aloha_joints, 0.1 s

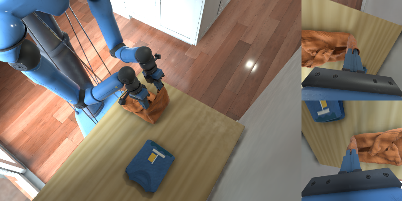R joints -32 9 123 -13 -114 -62, 461 -37 168, 36 -3 -93, -93 6 -36, 3. L joints -21 6 127 -7 -112 -77, 470 92 169, 37 -2 -93, 93 -7 37, 3. Torso joints 660. Base. Camera 757 -416 1135, -26 38 -89, 87 49 -5
[-0.367, 0.100, 2.221, -0.120, -1.958, -1.340, 0.03, -0.553, 0.153, 2.151, -0.235, -1.989, -1.080, 0.03, 0.660, 0.000, 0.000, 0.000]

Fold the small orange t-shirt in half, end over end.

[-0.402, -0.010, 2.308, -0.141, -1.900, -1.312, 0.00, -0.622, 0.058, 2.225, -0.281, -1.941, -1.028, 0.02, 0.660, 0.000, 0.000, 0.000]
